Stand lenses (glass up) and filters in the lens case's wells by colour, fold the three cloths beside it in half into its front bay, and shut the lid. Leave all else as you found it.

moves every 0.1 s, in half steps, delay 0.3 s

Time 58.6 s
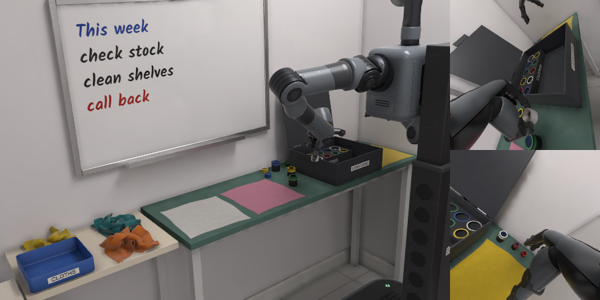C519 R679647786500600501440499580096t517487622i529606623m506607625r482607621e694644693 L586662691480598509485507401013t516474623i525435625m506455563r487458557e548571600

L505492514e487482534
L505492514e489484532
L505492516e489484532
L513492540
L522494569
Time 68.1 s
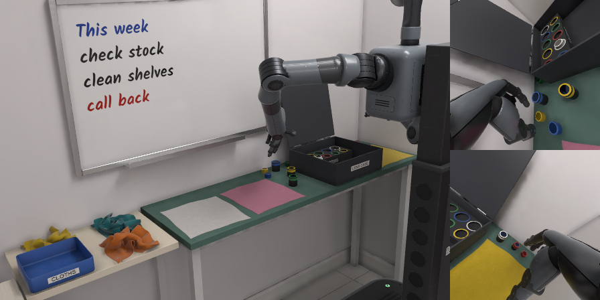C519 R679647786500600501440499580096t517487622i529606623m506607625r482607621e694644693 L541671722468594512469502405021t517480623i526428625m506456575r487460567e541571625

L494530500
L498516500
hold
hold
hold
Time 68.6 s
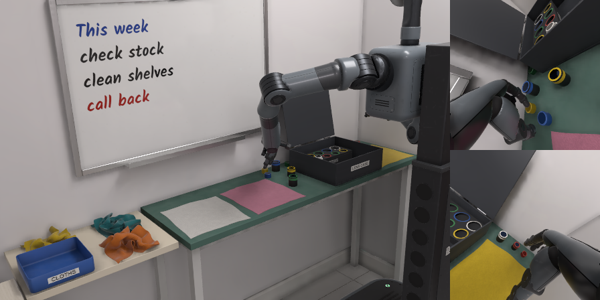C519 R679647786500600501440499580096t517487622i529606623m506607625r482607621e694644693 L539681722468594512469502405021t517480623i526428625m506456575r487460567e542581625

hold
hold
L500498502
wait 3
L500502498t500504500i500496500
L500506498
L500510498
L500510500
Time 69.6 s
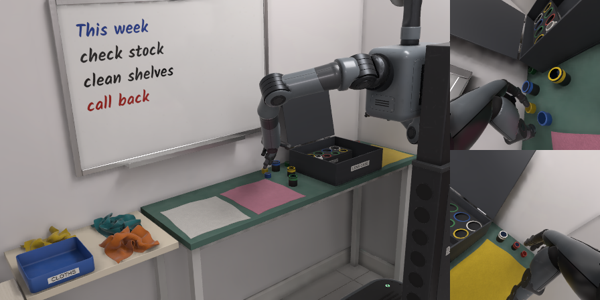C519 R679647786500600501440499580096t517487622i529606623m506607625r482607621e694644693 L539681722468594513469502405022t517480623i526427625m506456575r487460567e542581625

L502510498
L502512498
L500512498
L500510500
L500510500498500500500
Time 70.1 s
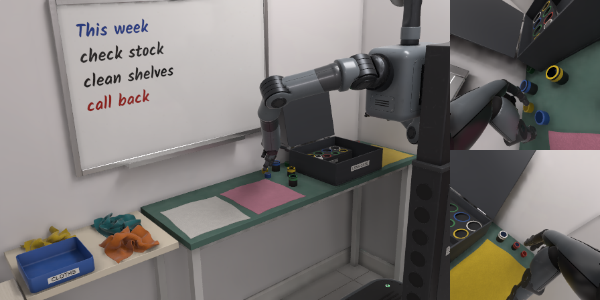C519 R679647786500600501440499580096t517487622i529606623m506607625r482607621e694644693 L539684721468594512469502405027t517483623i526424625m506456575r487460567e542584624

L500510500
L500512500
L502512498
L500510500
L500510500
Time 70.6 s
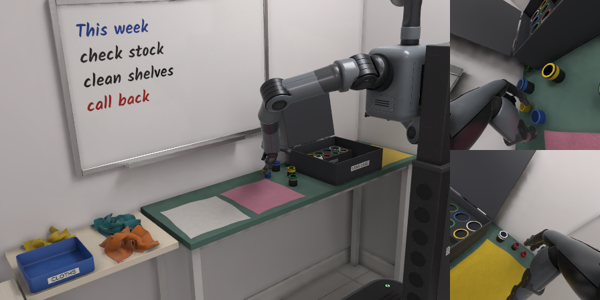C519 R679647786500600501440499580096t517487622i529606623m506607625r482607621e694644693 L539687721468594512469501405027t517483623i526424625m506456575r487460567e542586625

L500512500
L500510500
L500510500
hold
hold
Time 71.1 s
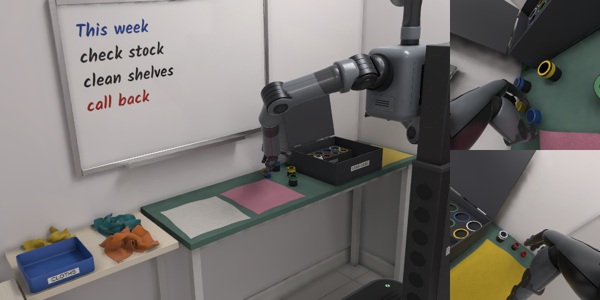C519 R679647786500600501440499580096t517487622i529606623m506607625r482607621e694644693 L539690721468594512469501405027t517483623i526424625m506456575r487460567e543589625

hold
L500500500
Lt500497500i500501500
Lt500494500i499504500
hold
Li500504500
Lt500497500i500504500
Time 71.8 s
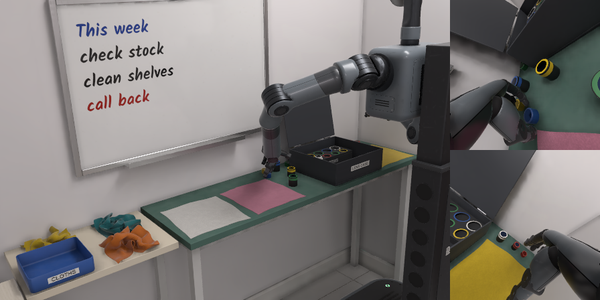C519 R679647786500600501440499580096t517487622i529606623m506607625r482607621e694644693 L539691721468594512469501405024t517481623i526425625m506456575r487460567e543590625

Lt500497500i500504500
Li500504500
Lt500497500i500504500
Lt500497500i500504500
Lt500499500i500501500
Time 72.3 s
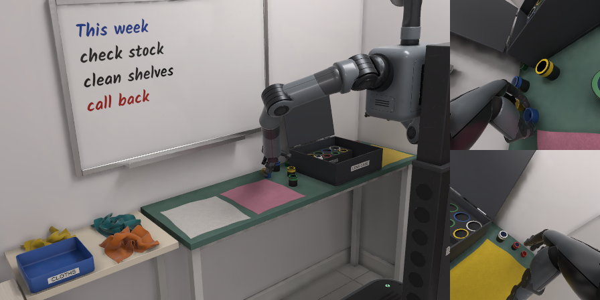C519 R679647786500600501440499580096t517487622i529606623m506607625r482607621e694644693 L539691721468594512469501405016t517476623i525432625m506456575r487460567e543590625

Lt501495499i500505499m500500499r500500499
Lt501491498i499509497m500500497r500500497
Lt501489498i499511497
Lt501488498i499511497m500500497r500500497
Lm500500497r500500497
Li499511497m500500497r500500497
Lm500500497r500500497
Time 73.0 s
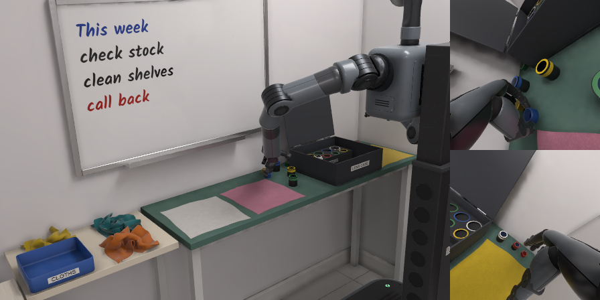C519 R679647786500600501440499580096t517487622i529606623m506607625r482607621e694644693 L539691721468594512469501405013t516474623i525434624m506456572r487460564e543590625

L500498500
L500488500t503489497m500500497r500500497
L502474498
L504458496
L504446496m500500497r500499499
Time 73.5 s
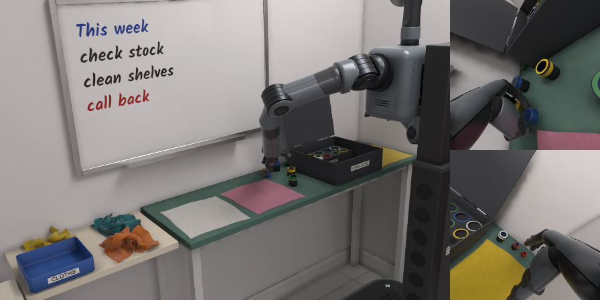C519 R679647786500600501440499580096t517487622i529606623m506607625r482607621e694644693 L539690721468594512469501405013t516474623i525434625m506456568r487460560e543589625

L504430496
L506418496e492416498
L516414499500496500500m500499499r500499499
L532418503500492500500
L554436508498488500500
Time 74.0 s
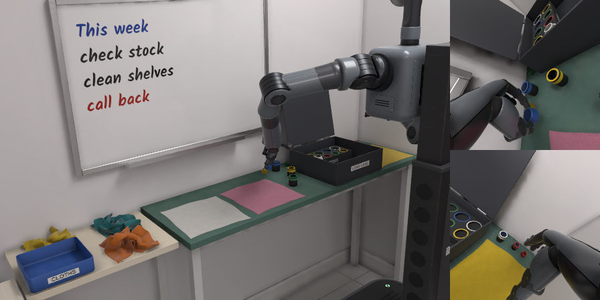C519 R679647786500600501440499580096t517487622i529606623m506607625r482607621e694644693 L540676720468594512469501405013t516474623i525434625m506456564r487459558e541573624

L570454515498484500500
L581474519498480500500
L587488521500478500500e498504554
L589496523500478500500
L589500523500476500500
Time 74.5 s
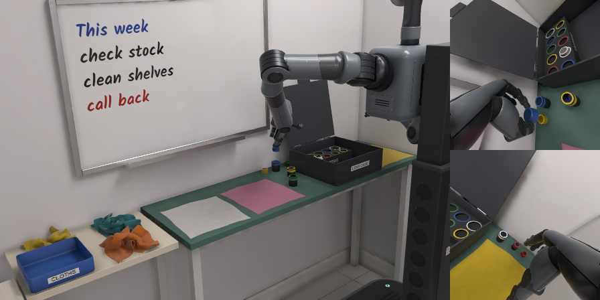C519 R679647786500600501440499580096t517487622i529606623m506607625r482607621e695644693 L552659722467594509479501402013t516474623i525434625m506455563r487458557e541561628

L589504523498476502500
L587508523500478502500
L579524521500480500500e519544585
L567542518500482500500e525548581
L540552511500488500500
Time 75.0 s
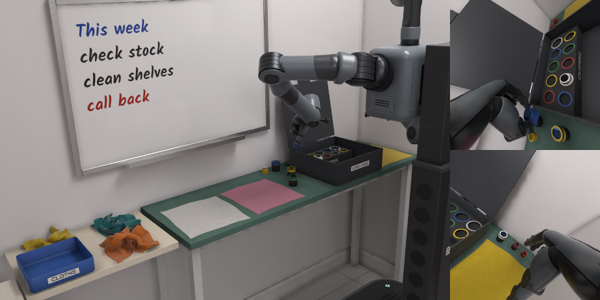C519 R679647786500600501440499580096t517487622i529606623m506607625r482607621e694644693 L579659729465594500503501400013t516474623i525434625m506455563r487458557e542568648

L512556504
L498548498
L496536498
L498520500
hold
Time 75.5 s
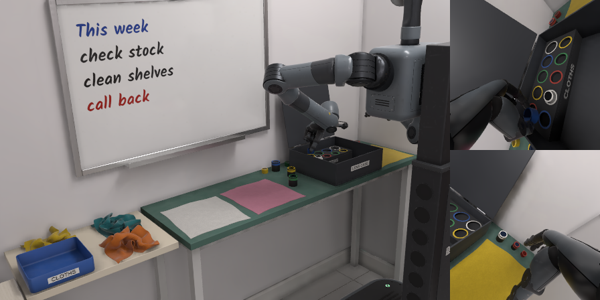C519 R679647787500600501440499580096t517487622i529606623m506607625r482607621e695644693 L588671732465594497512501401013t516474623i525434625m506455563r487458557e547580659

hold
hold
L498500498
L496502500
L496506500
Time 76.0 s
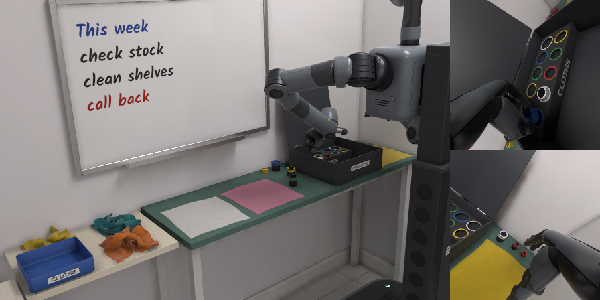C519 R679647787500600501440499580096t517487622i529606623m506607625r482607621e694644693 L588674732466594497512501401013t516474623i525434625m506455563r487458557e547582659

L494508500
L496510500
L496508500
L498506500
L500506500t504490498r500499500e502498506
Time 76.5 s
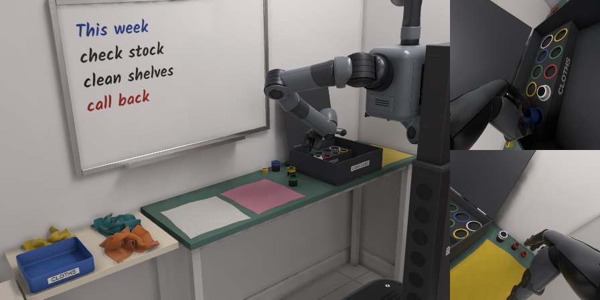C519 R679647786500600501440499580096t517487622i529606623m506607625r482607621e694644693 L586676732466594497512501401013t516474623i525434625m506455563r487458557e547582659

L500506500
L500504500
L500504500
L500506500
L500506500
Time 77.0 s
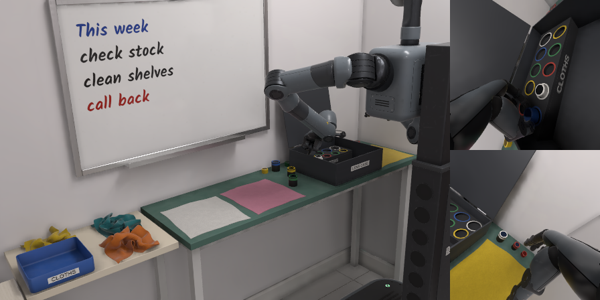C519 R679647786500600501440499580096t517487622i529606623m506607625r482607621e694644693 L586677732466594497512501401014t518474623i525434625m506455563r486457557e547583660

L498508500t501489497
L500498502
hold
hold
hold
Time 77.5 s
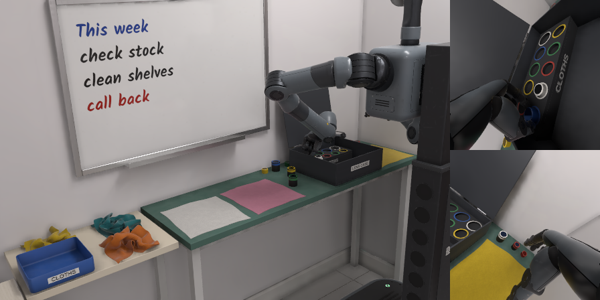C519 R679647787500600501440499580096t517487622i529606623m506607625r482607621e694644693 L586678732466594497512501401014t517474623i525434625m506455563r486457557e547583660

hold
hold
L500500498
hold
hold
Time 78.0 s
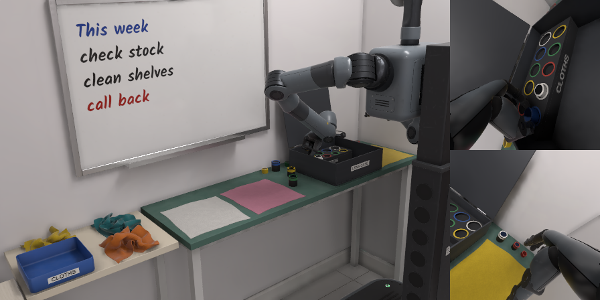C519 R679647786500600501440499580096t517487622i529606623m506607625r482607621e694644693 L586678732466594497512501401014t517474623i525434625m506455563r486457557e547583660

L500502498
hold
L500504500
L500504500
L500504500
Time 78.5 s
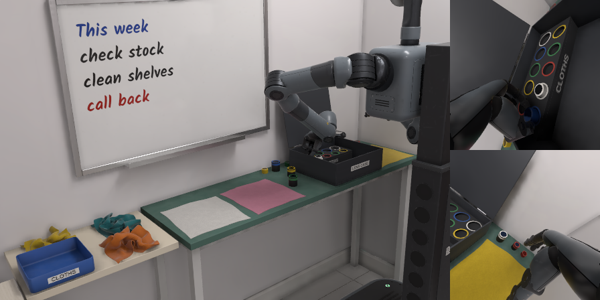C519 R679647786500600501440499580096t517487622i529606623m506607625r482607621e694644693 L586678731466594497512501401014t517474623i525434625m506455563r486457557e547583659

L500504500
hold
L500504500
hold
hold
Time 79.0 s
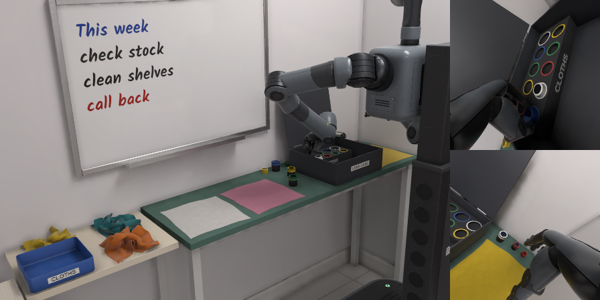C519 R679647786500600501440499580096t517487622i529606623m506607625r482607621e694644693 L586679731466594497512501401014t517474623i525434624m506455563r486457557e547584660

L500500500
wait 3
Lt501489498i499509498
Lt501495499i500504499
Lt500501500i500499500
hold
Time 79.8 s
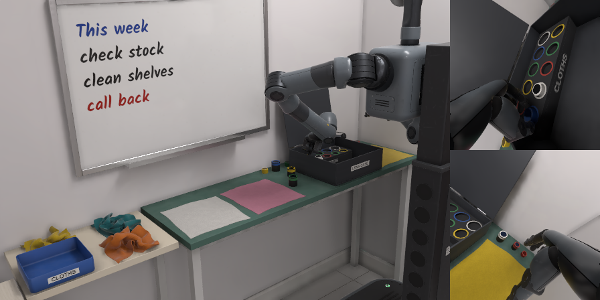C519 R679647786500600501440499580096t517487622i529606623m506607625r482607621e694644693 L586679731466594497512501401014t517475623i525434624m506455563r486457557e547584660

Lt500502500i500498500
Lt500502500i500497500
Li500496500
hold
Li500496501
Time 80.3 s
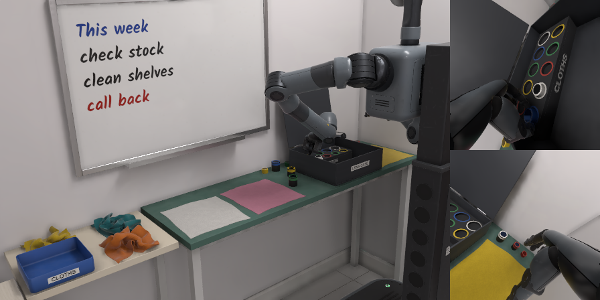C519 R679647786500600501440499580096t517487622i529606623m506607625r482607621e694644693 L586679731466594497512501401018t516478623i525433624m506455563r486457557e547584660

Li500496501
Li500495501
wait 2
L498490502i501494501
L500478502
L502462500i500498500m500501503r500501503
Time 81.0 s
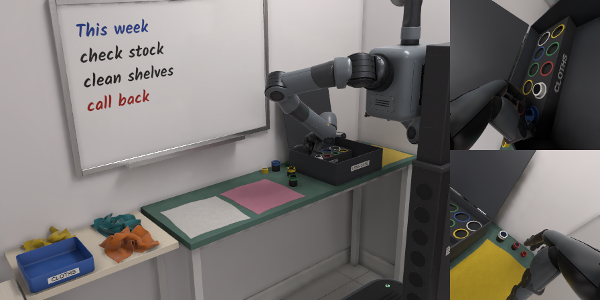C519 R679647786500600501440499580096t517487622i529606623m506607625r482607621e694644693 L586679731466594497512501401019t516478623i526431624m506455563r486457557e547584660

L500446498i500501500m500500506r500502506
L490432500t501501500i500502500m500500506r500502507e487452484
L474430499m500500506r500501506e485442475
L448448498502502498500m500500505r500500504e482450453
L426472495504504498500m500501505e480462439
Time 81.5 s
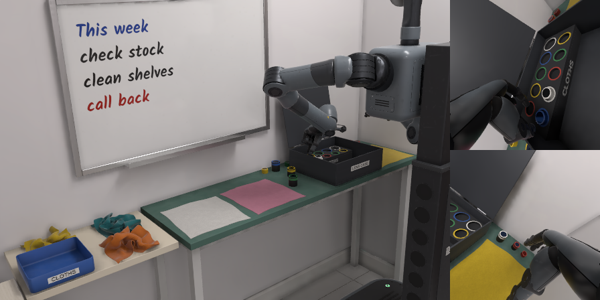C519 R679647786500600501440499580096t517487622i529606623m506607625r482607621e694644693 L585665731466594497512502401021t517479623i526428625m506455569r487459563e545577657

L414492493504504498500r500500502e484474437
L412504493504504498500e490482444
L412510495504502496500
L412514495504502496500
L414520497504504498500
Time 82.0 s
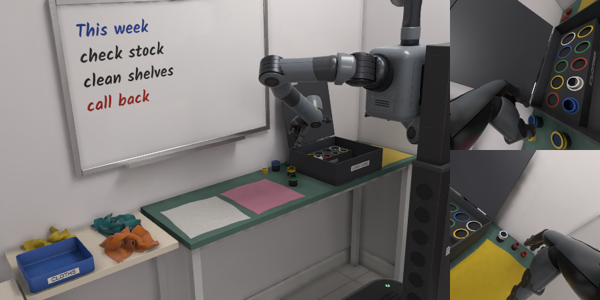C519 R679647786500600501440499580096t517487622i529606623m506607625r482607621e694644693 L567660730467594501509504400021t517479623i526428625m506457575r487459567e541567643

L420530499504502498500
L432546506504502498500
L446560512
L463562515
L478554513e505540524
